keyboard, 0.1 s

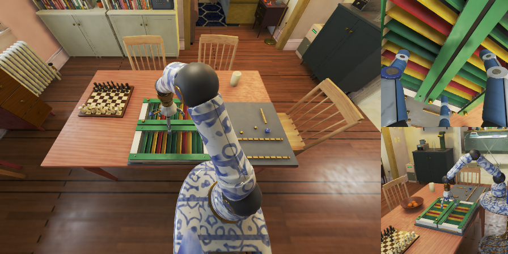R -113 650 461, 1 100 -1, 1 1 100, 142, tips 0 -82 147, 71 41 147, -71 41 147. Base. Head 0 57. Camera 783, 0 84 54, 100 0 0

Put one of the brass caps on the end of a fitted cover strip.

> d6 w4 x1 thumb 0 8 0 index -3 -2 0 middle 4 -2 0
